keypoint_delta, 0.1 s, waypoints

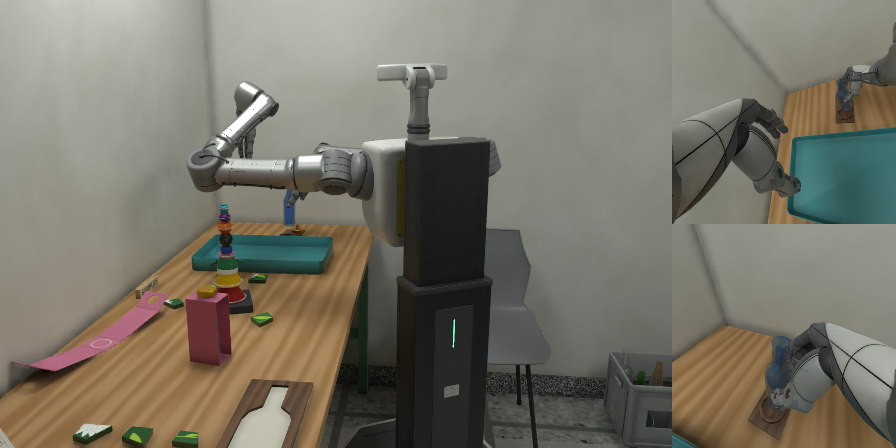R -184 559 2453, -53 85 5, 9 -1 100, 36, tips 14 23 134, 26 75 135, 6 76 135, -11 47 60. L -309 332 2195, 1 100 -6, 38 -6 -92, 74, tips 11 -6 134, 26 -96 136, 6 -97 135, -11 -44 72. Base. Camera 1494, 0 26 97, 100 1 0

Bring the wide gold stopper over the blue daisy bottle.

R546475509500499514498499486t504538487i497480494m500481493r500499500 L518542562497499509504499485t500494500i500502500m500504500r500500498 B499500500
